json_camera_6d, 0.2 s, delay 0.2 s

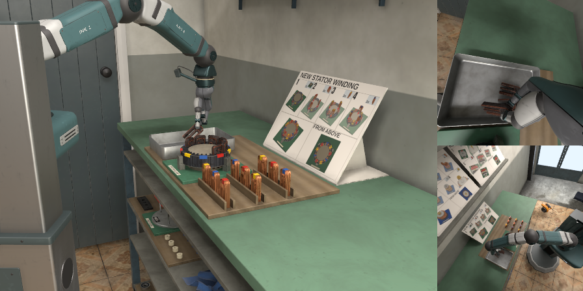R -67 -62 1448, -14 93 -33, 19 36 92, 0, tips 15 36 124, 16 56 126, 6 45 63. Base. Camera 462, -1 -96 -29
{"arm": {"position": [-0.067, -0.062, 1.448], "rotation": [-0.972, -0.067, 0.224, 0.186, 0.356, 0.916], "gripper": 0.000, "thumb": [0.015, 0.036, 0.124], "index": [0.016, 0.056, 0.126], "middle": [0.006, 0.045, 0.063]}, "base": [0.000, 0.000, 0.000]}

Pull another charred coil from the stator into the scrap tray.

{"arm": {"position": [-0.067, -0.034, 1.455], "rotation": [-0.973, -0.062, 0.224, 0.189, 0.350, 0.917], "gripper": 0.000, "thumb": [0.015, 0.035, 0.124], "index": [0.016, 0.057, 0.126], "middle": [0.006, 0.045, 0.062]}, "base": [0.000, 0.000, 0.000]}
